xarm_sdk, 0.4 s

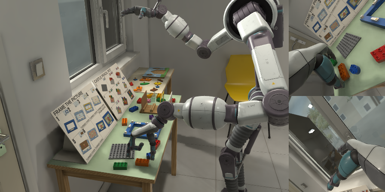R 822 -79 1348, 7 98 -21, 98 -3 19, 119, tips 21 -14 152, 30 130 154, 6 130 155. L 370 680 790, -6 35 -94, -96 -27 -4, 62, tips 21 -2 154, 21 -114 155, 8 -54 93. Camera -134 1556 1510, 44 -81 -38, -89 -46 -3
right.set_servo_cartesian([822.3, -78.6, 1347.8, 137.5, -73.4, 129.6])
right.set_gripper_position(850)
right.move_thumb(21.3, -13.6, 151.9)
right.move_index(29.9, 129.6, 153.6)
right.move_middle(5.8, 130.2, 154.5)
left.set_servo_cartesian([369.6, 679.6, 789.9, -177.8, 20.4, -73.6])
left.set_gripper_position(446)
left.move_thumb(20.9, -1.6, 153.6)
left.move_index(21.4, -114.4, 154.8)
left.move_middle(8.3, -54.4, 92.6)

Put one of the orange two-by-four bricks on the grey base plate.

right.set_servo_cartesian([822.2, -78.7, 1347.9, 137.6, -73.4, 129.6])
right.move_thumb(21.2, -13.5, 151.9)
right.move_middle(5.7, 130.2, 154.5)
left.set_servo_cartesian([365.9, 675.7, 773.3, -177.9, 20.2, -73.7])
left.set_gripper_position(447)
left.move_thumb(20.8, -1.4, 153.5)
left.move_index(21.4, -113.8, 154.7)
left.move_middle(8.3, -53.7, 93.3)
